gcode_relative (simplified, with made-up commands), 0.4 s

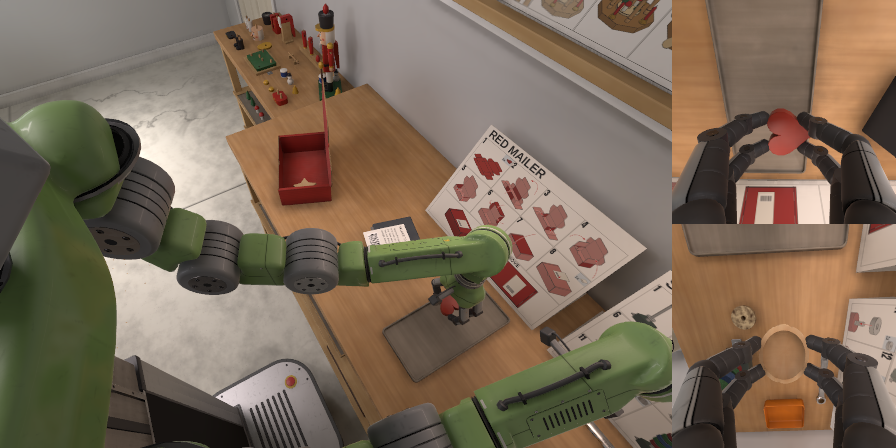R 590 -286 150, 0 0 -100, 100 0 0, 46, tips 19 -31 146, 18 31 147, -18 30 146, -18 -29 146. L 579 -48 72, 0 0 -100, 0 100 0, 30, tips 19 22 146, 18 -24 146, -18 -24 146, -18 24 146. Base. Camera 218 -209 870, 24 51 -82, 88 -47 -4

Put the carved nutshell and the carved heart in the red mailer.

T1 G91 G1 X-0.3 Y0.2 Z0.3 A0.0 B0.0 C0.0 S31.1
T2 G91 G1 X-42.7 Y21.3 Z33.6 A0.1 B-0.2 C26.0 S15.0
